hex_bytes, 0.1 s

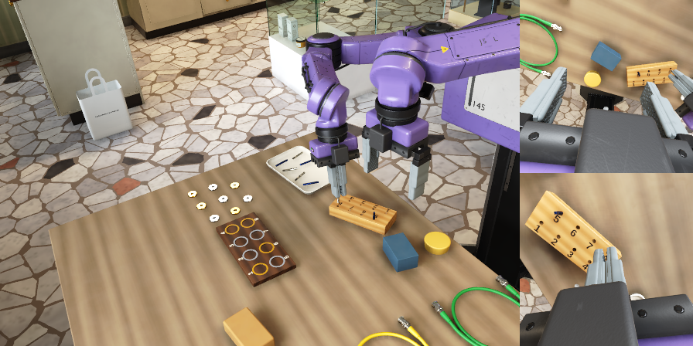R 104 701 877, 6 97 -25, -96 0 -26, 4. L 178 542 702, 0 100 0, -57 0 82, 94. Camera 778, -6 59 81, 99 10 0

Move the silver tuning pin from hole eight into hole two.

868742816800800800FFF800800800800800800000
